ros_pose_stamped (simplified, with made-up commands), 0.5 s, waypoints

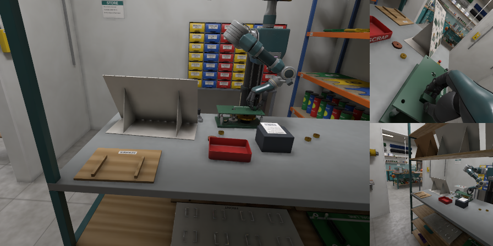R 479 -181 97, 0 -17 -99, -9 -98 17, 10, tips 16 36 124, 28 61 126, 7 61 126, -10 41 58, -21 40 53. Base. Camera 1534 -607 455, -92 6 -39, 5 100 2
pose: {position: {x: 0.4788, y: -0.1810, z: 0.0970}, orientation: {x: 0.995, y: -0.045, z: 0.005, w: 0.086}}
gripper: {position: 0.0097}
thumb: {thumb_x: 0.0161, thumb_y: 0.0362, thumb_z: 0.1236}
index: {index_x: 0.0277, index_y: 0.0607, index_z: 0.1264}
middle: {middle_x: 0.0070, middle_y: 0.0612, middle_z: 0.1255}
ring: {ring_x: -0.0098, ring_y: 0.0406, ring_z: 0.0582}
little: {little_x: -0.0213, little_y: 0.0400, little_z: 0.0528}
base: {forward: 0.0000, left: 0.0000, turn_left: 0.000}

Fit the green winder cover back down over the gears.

pose: {position: {x: 0.4789, y: -0.1775, z: 0.1009}, orientation: {x: 0.994, y: -0.028, z: 0.002, w: 0.107}}
gripper: {position: 0.0000}
thumb: {thumb_x: 0.0187, thumb_y: 0.0669, thumb_z: 0.1096}
index: {index_x: 0.0205, index_y: 0.0394, index_z: 0.1174}
middle: {middle_x: 0.0056, middle_y: 0.0448, middle_z: 0.1171}
ring: {ring_x: -0.0102, ring_y: 0.0427, ring_z: 0.0557}
little: {little_x: -0.0208, little_y: 0.0400, little_z: 0.0523}
base: {forward: 0.0000, left: -0.0001, turn_left: 0.000}
